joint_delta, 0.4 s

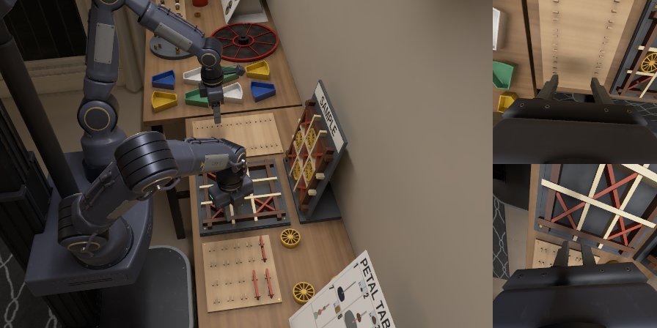R joints 0 35 22 111 -41 52 -63, 409 -106 64, 0 0 -100, 92 40 0, 22. L joints 4 16 0 112 -25 53 13, 401 274 112, 0 0 -100, 4 -100 0, 64. Torso joints 433. Base. Camera 372 -904 1073, 7 69 -72, 99 -13 -3

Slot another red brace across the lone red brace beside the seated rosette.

R614448464493528487439500 L500500500500500500500500 B500500500
